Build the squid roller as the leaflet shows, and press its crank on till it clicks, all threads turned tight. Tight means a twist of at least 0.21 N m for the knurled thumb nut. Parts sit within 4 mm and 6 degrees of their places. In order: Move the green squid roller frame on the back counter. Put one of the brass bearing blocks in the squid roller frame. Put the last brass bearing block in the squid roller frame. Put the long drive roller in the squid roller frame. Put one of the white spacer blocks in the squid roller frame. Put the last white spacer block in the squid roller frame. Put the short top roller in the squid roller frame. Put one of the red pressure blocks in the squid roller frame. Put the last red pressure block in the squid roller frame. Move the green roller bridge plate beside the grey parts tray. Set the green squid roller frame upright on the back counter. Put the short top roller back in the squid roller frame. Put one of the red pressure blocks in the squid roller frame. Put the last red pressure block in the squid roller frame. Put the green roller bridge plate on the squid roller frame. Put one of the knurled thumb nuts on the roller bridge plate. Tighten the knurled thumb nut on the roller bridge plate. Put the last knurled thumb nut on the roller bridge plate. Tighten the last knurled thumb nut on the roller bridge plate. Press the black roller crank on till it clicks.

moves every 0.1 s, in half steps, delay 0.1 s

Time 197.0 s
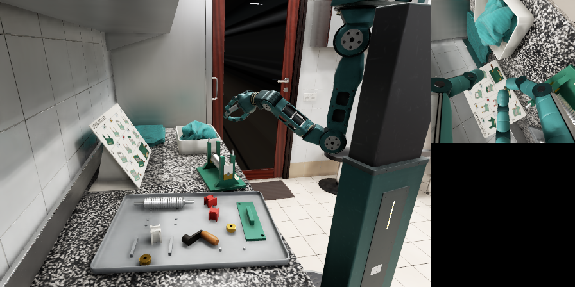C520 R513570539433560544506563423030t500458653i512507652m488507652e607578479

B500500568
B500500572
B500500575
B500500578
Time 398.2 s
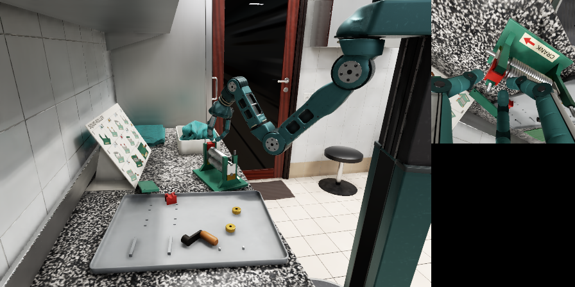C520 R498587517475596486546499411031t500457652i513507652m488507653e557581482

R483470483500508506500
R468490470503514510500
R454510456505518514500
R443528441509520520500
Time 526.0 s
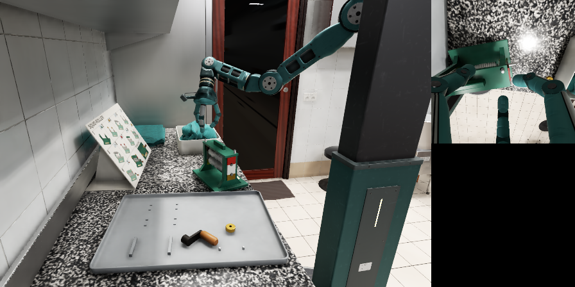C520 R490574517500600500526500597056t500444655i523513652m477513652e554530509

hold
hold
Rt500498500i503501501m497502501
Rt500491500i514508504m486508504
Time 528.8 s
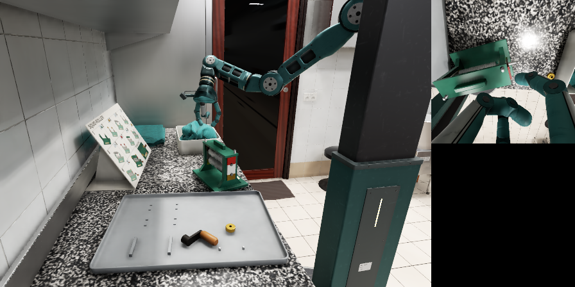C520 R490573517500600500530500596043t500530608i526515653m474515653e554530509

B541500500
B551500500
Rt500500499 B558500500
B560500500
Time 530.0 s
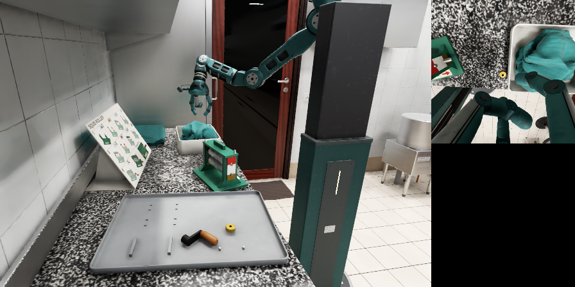C520 R481573568500600500530500596042t500529606i526515653m475515653e546530559

hold
hold
hold
hold
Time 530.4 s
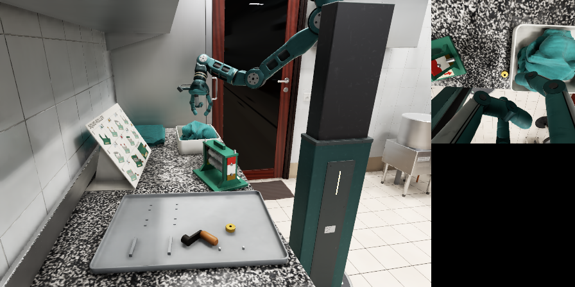C520 R481573566500600500530500596042t500529606i526515653m475515653e546530559

hold
hold
hold
R506512500506496500500
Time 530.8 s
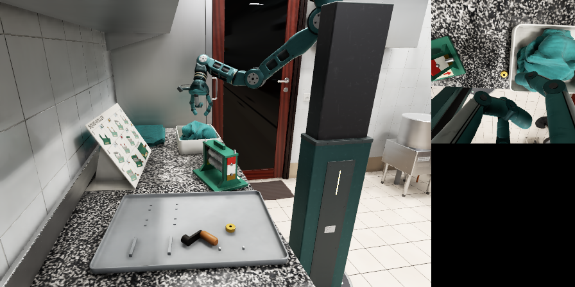C520 R481573566500600500530500596042t500529606i526515653m475515653e546530559

R512524497512492499500
R518532493516488499500
R524536491520486499500
R529540488526482499500
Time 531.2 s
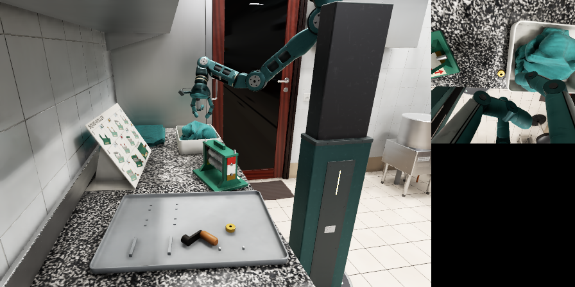C520 R483577566500600508525493597042t500529606i526515653m475515653e548533556

R536544490530478498500
R544548492534474498500
R550552493536472496500
R550548495536474496500
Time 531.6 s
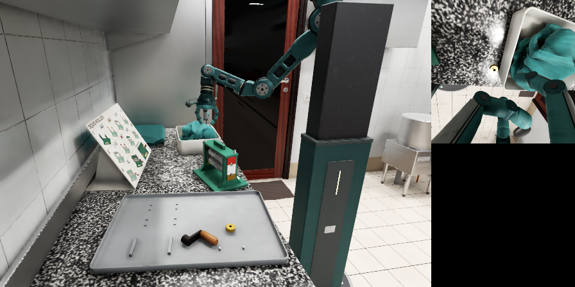C520 R491587564498596529509471595042t500529606i526515653m475515653e555542548

R544544496532476496500
R534542498524482497500
R524544501516488497500
R512548503510492499500
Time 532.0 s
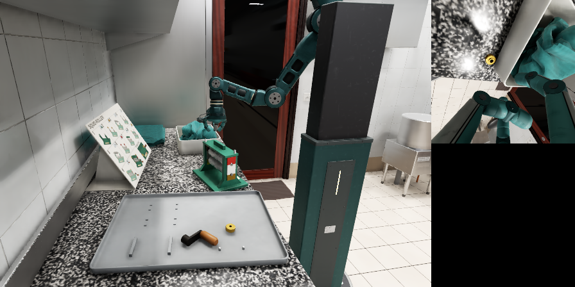C520 R500597564494587549492450586042t500529606i526515653m475515653e566549541

R506550502506496500500
R504550502504498500500
R502550502504500500500
R500546502
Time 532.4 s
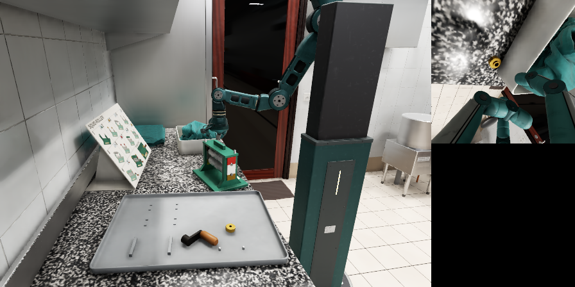C520 R502606565492584554488446583042t500529606i526515653m475515653e570551539

R500540502502500502500
R500524500
R502508500
hold
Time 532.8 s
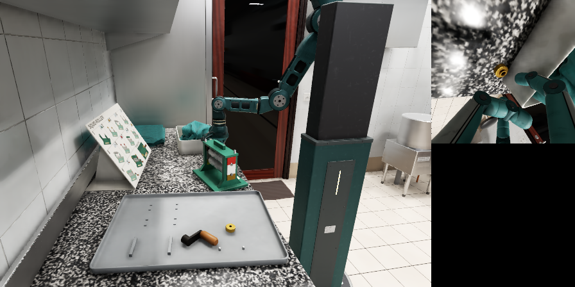C520 R502616565492583556488444582042t500529606i526515653m475515653e570551539

hold
R498512504
R496526508
R497530512498498500500
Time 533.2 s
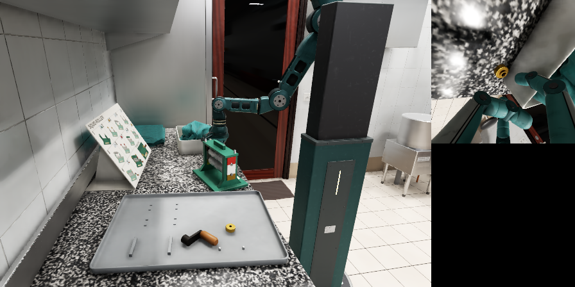C520 R502617566492583556488444582042t500529606i526515653m475515653e570551539

R497528512
R498526508
R498522506
R498518504500500500500
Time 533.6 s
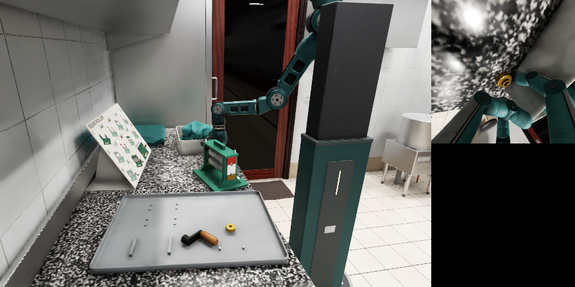C520 R501623568492583555488444582042t500529606i526515653m475515653e567550540

R500516502
R500516502
R500516502
hold
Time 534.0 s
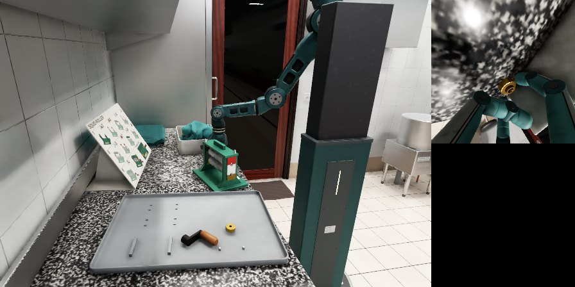C520 R501627568492583555488444582042t500529606i526515653m475515653e566549541

R500502500
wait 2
Ri496498500m503498500
hold
Ri495497499
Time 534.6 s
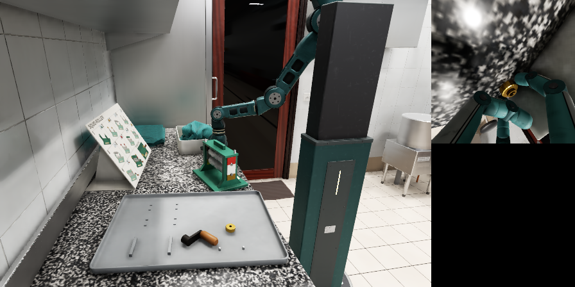C520 R501628569492583555488444582042t500529606i525515653m475514653e565549541

R502502500i494497498m504498499
Ri494496498m505497499
Ri494497498
Rm506497498
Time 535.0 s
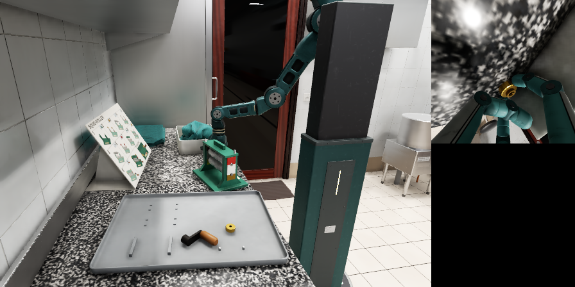C520 R501628569491583555488444582036t500529606i521512652m477513653e565549541

Ri497498499
Ri499499500
Ri501500501
Ri502501501
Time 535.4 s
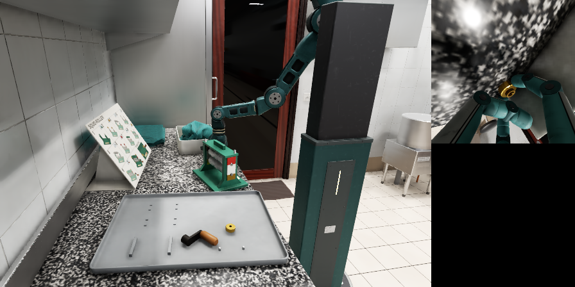C520 R501628569492583555488444582035t500529606i520512652m478513653e565549541

Ri503502501m505497498
Ri503502501m504498498
Ri500500501m505497498
Ri497498500m505497499
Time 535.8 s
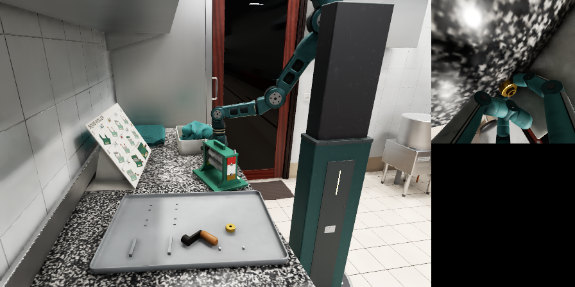C520 R501628569491583555488444582036t500529606i523513653m479512652e566549541

Ri493496499m504498500
Ri491495497m502499501
Ri489493496m501499501
Ri487493494m500500501
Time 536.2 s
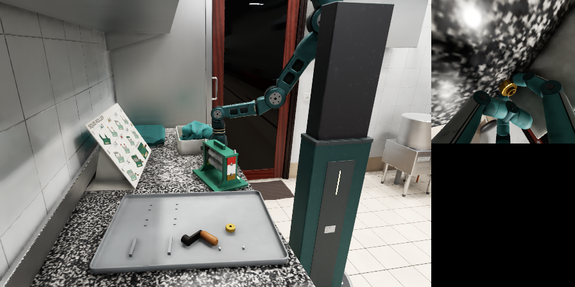C520 R501628569491583555488444582035t500529606i523513654m481511652e566549541

Ri487493494
hold
Ri492495496m505497498
Ri496498497m509495495
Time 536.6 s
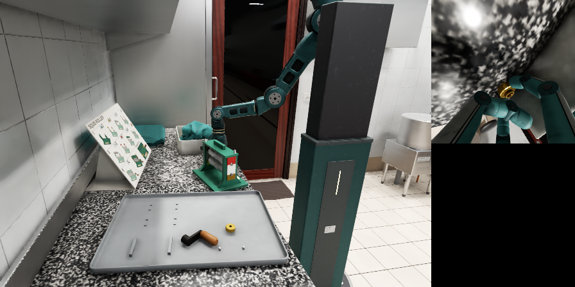C520 R501628568491583555487444582034t500529606i517510651m476514654e565549541

Ri499500499m512493493
Ri503502501m514492493
Ri505503503m516491492
Ri501500502m501499501
